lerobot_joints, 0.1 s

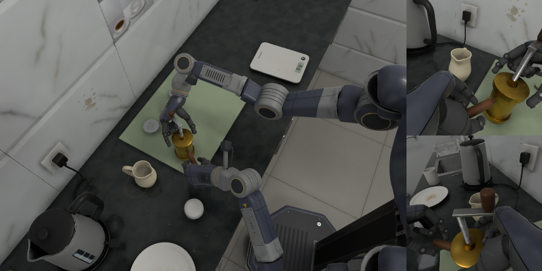R joints 12 65 -7 31 61 -98 -31, 605 -117 1020, -50 49 -72, 70 71 0, 54, tips 15 0 124, 15 94 125, 7 43 74, -10 40 65, -21 40 59. L joints 11 31 -58 98 -7 -69 99, 543 -55 990, 34 -62 -71, -87 -49 0, 11, tips 15 -28 124, 15 -66 125, 6 -43 75, -10 -40 66, -21 -39 60. Torso joints 637. Base. Camera 379 317 1881, 16 -46 -87, -96 -27 -3
{"right_j1.pos": 11.6, "right_j2.pos": 64.8, "right_j3.pos": -6.6, "right_j4.pos": 31.0, "right_j5.pos": 61.3, "right_j6.pos": -98.2, "right_j7.pos": -30.8, "right_grip.pos": 56, "right_thumb_x.pos": 15.0, "right_thumb_y.pos": -0.4, "right_thumb_z.pos": 124.4, "right_index_x.pos": 15.1, "right_index_y.pos": 93.8, "right_index_z.pos": 125.4, "right_middle_x.pos": 6.6, "right_middle_y.pos": 43.3, "right_middle_z.pos": 73.7, "right_ring_x.pos": -9.8, "right_ring_y.pos": 39.6, "right_ring_z.pos": 65.2, "right_little_x.pos": -21.2, "right_little_y.pos": 40.0, "right_little_z.pos": 58.6, "left_j1.pos": 10.7, "left_j2.pos": 30.6, "left_j3.pos": -58.0, "left_j4.pos": 98.5, "left_j5.pos": -7.5, "left_j6.pos": -69.3, "left_j7.pos": 99.2, "left_grip.pos": 12, "left_thumb_x.pos": 14.7, "left_thumb_y.pos": -28.0, "left_thumb_z.pos": 124.1, "left_index_x.pos": 15.0, "left_index_y.pos": -65.5, "left_index_z.pos": 125.3, "left_middle_x.pos": 6.4, "left_middle_y.pos": -43.5, "left_middle_z.pos": 74.6, "left_ring_x.pos": -10.0, "left_ring_y.pos": -40.1, "left_ring_z.pos": 66.5, "left_little_x.pos": -20.9, "left_little_y.pos": -39.3, "left_little_z.pos": 59.7, "t1.pos": 636.5, "forward.pos": 0.0, "left.pos": 0.0, "turn_left.pos": 0.0}

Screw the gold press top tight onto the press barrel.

{"right_j1.pos": 11.7, "right_j2.pos": 64.5, "right_j3.pos": -6.6, "right_j4.pos": 31.5, "right_j5.pos": 61.2, "right_j6.pos": -98.1, "right_j7.pos": -30.5, "right_grip.pos": 57, "right_thumb_x.pos": 14.6, "right_thumb_y.pos": -0.8, "right_thumb_z.pos": 124.3, "right_index_x.pos": 14.7, "right_index_y.pos": 93.9, "right_index_z.pos": 125.4, "right_middle_x.pos": 6.6, "right_middle_y.pos": 43.3, "right_middle_z.pos": 73.9, "right_ring_x.pos": -9.9, "right_ring_y.pos": 40.2, "right_ring_z.pos": 65.6, "right_little_x.pos": -21.3, "right_little_y.pos": 39.0, "right_little_z.pos": 59.5, "left_j1.pos": 10.7, "left_j2.pos": 30.6, "left_j3.pos": -58.0, "left_j4.pos": 98.5, "left_j5.pos": -7.5, "left_j6.pos": -69.3, "left_j7.pos": 99.1, "left_grip.pos": 12, "left_thumb_x.pos": 14.6, "left_thumb_y.pos": -28.1, "left_thumb_z.pos": 124.1, "left_index_x.pos": 15.0, "left_index_y.pos": -65.0, "left_index_z.pos": 125.8, "left_middle_x.pos": 6.5, "left_middle_y.pos": -43.5, "left_middle_z.pos": 74.3, "left_ring_x.pos": -10.1, "left_ring_y.pos": -40.1, "left_ring_z.pos": 66.6, "left_little_x.pos": -21.0, "left_little_y.pos": -39.3, "left_little_z.pos": 59.5, "t1.pos": 636.5, "forward.pos": 0.1, "left.pos": 0.0, "turn_left.pos": 0.0}
